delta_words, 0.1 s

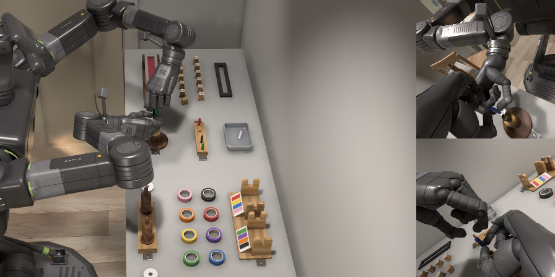R -77 1241 1426, 46 33 82, 87 0 -49, 0, tips 17 36 106, 19 55 108, 7 44 67, -10 41 60, -21 40 54. L -77 1203 1421, -2 100 -6, 41 7 91, 11, tips 17 -29 107, 17 -66 108, 6 -43 74, -10 -40 66, -21 -39 60. Base. Camera 1343, 4 68 73, 100 -6 0

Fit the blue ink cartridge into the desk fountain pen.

R right 1 down 2 away 1 tipnear 1t500502499i500498499m500500500r500500500l500500500 L down 1 near 1 tipaway 0 open 1t500501501i501500500m500500500r500500500l500500500 B500500500
